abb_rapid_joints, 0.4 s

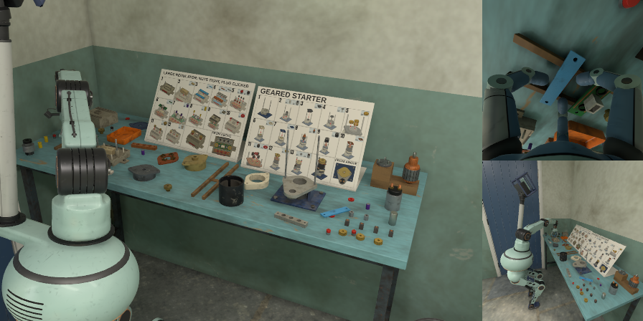R joints -47 64 32 -8 77 48, 456 511 12, 0 0 -100, 100 0 0, 47, tips 0 -31 133, 27 15 132, -27 16 132. Torso joints 181. Base. Camera -833 -809 783, 82 38 -44, 43 -91 1
MoveAbsJ [-46.8,64.4,31.7,-8.0,76.9,47.9], vmax, fine, tool0;
g_MoveTo 46.7;
Set_thumb [0.0,-31.4,132.9];
Set_index [27.0,15.4,132.4];
Set_middle [-27.2,15.9,132.4];
Set_torso [180.8];
Set_base [0.0,0.0,0.0];

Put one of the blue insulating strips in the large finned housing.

MoveAbsJ [-46.9,64.3,31.8,-8.0,76.8,47.9], vmax, fine, tool0;
g_MoveTo 31.4;
Set_thumb [0.0,-22.7,132.9];
Set_index [20.2,11.9,132.4];
Set_middle [-20.4,11.3,132.4];
